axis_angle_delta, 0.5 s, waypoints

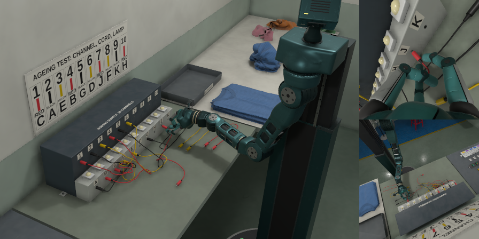R 14 -596 831, 10 -76 -65, -7 64 -76, 27, tips 0 30 106, 15 9 152, -15 9 153. Base. Camera 1479 441 2009, -70 -47 -53, -57 82 3

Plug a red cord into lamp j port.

position: -0.1 0.0 0.1; rotation: -0.82 0.27 -0.50 0.3; gripper: 0.5; thumb: 0.0 0.0 0.0; index: -1.7 -1.0 -1.0; middle: 1.7 -1.0 -1.0
base: 0.0 0.0 0.0
